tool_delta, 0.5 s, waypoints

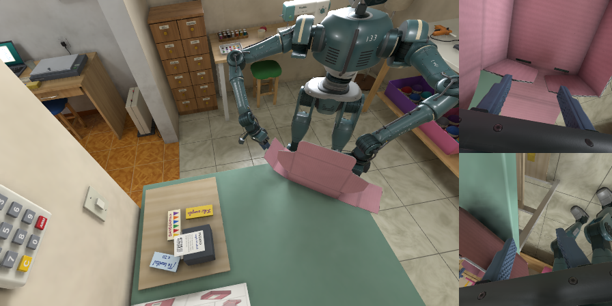R 128 890 732, 51 83 -23, -42 47 77, 59. L 444 837 507, -2 100 -4, 50 4 87, 68. Base. Camera 1727, -6 78 63, 100 8 0

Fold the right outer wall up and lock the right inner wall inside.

R487443491476514478501 L499501516497500500501 B500500500
